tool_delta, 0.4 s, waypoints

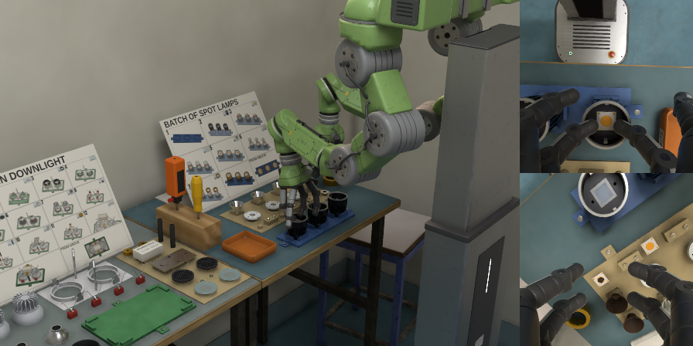R 207 879 2098, 0 100 0, -97 0 -25, 46, tips 18 -31 146, 18 31 146, -18 31 146, -18 -31 146. L 118 915 1850, 20 97 -17, -66 0 -75, 99, tips 18 79 145, 18 -36 146, -18 -16 146, -18 16 146. Base. Camera 995, 0 39 92, 100 0 0

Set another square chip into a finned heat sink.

R472530519499508528476t500514500i500487500m500487500r500513500 L498512480499496500471t500480501i500511500m500493500r500507500
